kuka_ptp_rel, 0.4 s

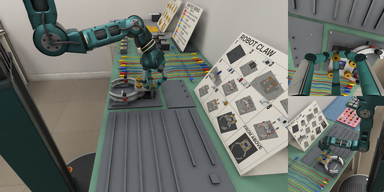R joints 8 -9 107 -26 -67 -137, 370 -85 66, 0 0 -100, -68 73 0, 18, tips 0 -18 151, 15 9 151, -15 9 151. Torso joints 811. Base. Camera 17 -581 446, 43 69 -58, 84 -54 -2

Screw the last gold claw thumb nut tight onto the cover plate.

PTP_REL {A1 -3.85, A2 8.89, A3 -9.26, A4 -11.34, A5 -29.63, A6 41.75}
GRIP(3.9)
